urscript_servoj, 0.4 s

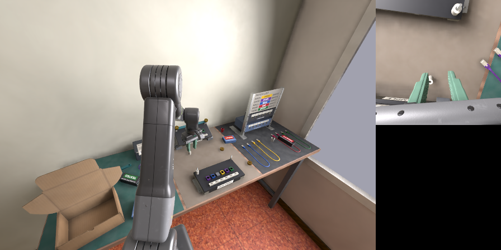R joints 29 46 80 0 55 -41, 498 -317 114, -1 0 -100, -21 98 0, 33. Torso joints 524. Base. Camera -87 -37 731, 75 -33 -57, -40 -92 0
servoj([0.5038, 0.7959, 1.3963, -0.0021, 0.9538, -0.7153])
rq_move(178)
set_torso([0.524])
set_base([0.000, 0.000, 0.0000])

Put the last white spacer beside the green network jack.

servoj([0.4664, 0.9433, 1.1820, -0.0011, 1.0198, -0.6674])
